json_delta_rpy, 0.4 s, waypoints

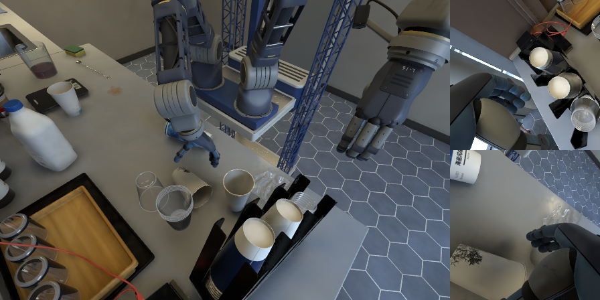R 599 219 136, 37 -12 -92, -81 43 -39, 81, tips 13 -14 101, 18 93 102, 3 94 104, -11 94 100. L 519 525 395, -14 -3 -99, -98 -13 14, 50, tips 12 -8 104, 18 -71 105, 3 -71 105, -11 -71 102. Camera 846 536 637, -50 -42 -75, -67 74 3

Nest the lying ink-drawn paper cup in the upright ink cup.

{"right": {"position": {"x": -1.3, "y": 27.4, "z": -25.6}, "rotation": {"roll": -3.3, "pitch": 0.7, "yaw": 17.3}, "thumb": {"thumb_x": 0.2, "thumb_y": -0.1, "thumb_z": -0.6}, "index": {"index_x": -0.1, "index_y": 0.2, "index_z": -0.1}, "middle": {"middle_x": 0.0, "middle_y": 0.0, "middle_z": -0.7}, "ring": {"ring_x": -0.1, "ring_y": -0.6, "ring_z": -0.2}}, "left": {"position": {"x": 0.0, "y": -0.2, "z": 0.1}, "grip": 0.63, "thumb": {"thumb_x": 0.1, "thumb_y": 0.0, "thumb_z": 0.0}, "index": {"index_x": 0.0, "index_y": -0.2, "index_z": 0.0}, "middle": {"middle_x": 0.8, "middle_y": 0.3, "middle_z": 0.1}, "ring": {"ring_x": 0.0, "ring_y": -0.2, "ring_z": 0.0}}}
